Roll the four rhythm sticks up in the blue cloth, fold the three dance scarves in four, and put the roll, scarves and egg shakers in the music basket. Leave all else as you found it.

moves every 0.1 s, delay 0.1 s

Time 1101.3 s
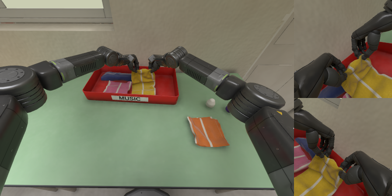C547 R508604400472594520471472592000t516542623i522557625m504557625r487551622l473553609e577569306 L485604401529594518466527410000t515458622i520444625m504445624r487448621l473447609e421555305 E500540

R500501510 L500501510
R500502509 L500502509
R500504508 L500504508
R501505507 L500506507
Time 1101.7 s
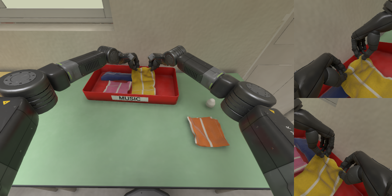C547 R508605405472594521472472592000t516542623i522557625m504557625r487551622l473553609e572569307 L485604406529594519465529411000t515458622i520444625m504445624r487448621l473447609e425559307 E500540

R501507506 L499506507
R500506505 L500506505
R500506503 L500506503
R500504502 L500504502
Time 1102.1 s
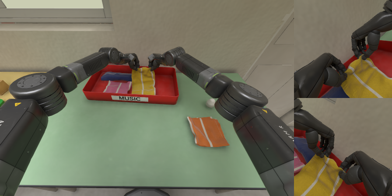C547 R508607408472594521472472592000t516542623i522557625m504557625r487551622l473553609e567570308 L485607409529594519465529411000t515458622i520444625m504445624r487448621l473447609e431562308 E500540

hold
L499501499
hold
hold
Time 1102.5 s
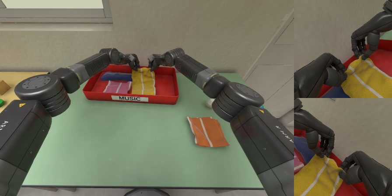C547 R507608409472594521472471592000t516542623i522557625m504557625r487551622l473553609e566570308 L485608410529594519465529411000t515458622i520444625m504445624r487448621l473447609e431563308 E500540

L500500499
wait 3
R501501497 L500501497
R501501495 L500501495
R500502493 L500501493
